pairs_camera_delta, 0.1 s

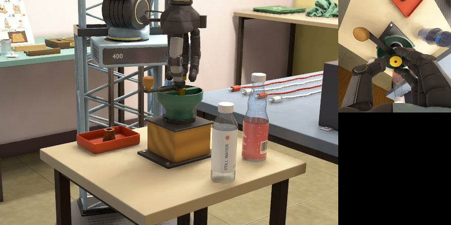R 28 -97 1393, 0 96 27, 23 -26 94, 26, tips 0 -23 175, 30 11 173, 0 26 178, -30 9 174. Camera 1318, 1 -96 -27

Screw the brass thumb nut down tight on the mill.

position x=-2 y=-2 z=+2 rotation rx=-0.3 ry=+19.7 rz=+5.6 grip=-15 thumb thumb_x=+0 thumb_y=+22 thumb_z=-10 index index_x=+0 index_y=+0 index_z=+0 middle middle_x=+0 middle_y=-18 middle_z=-6 ring ring_x=+0 ring_y=-1 ring_z=+0
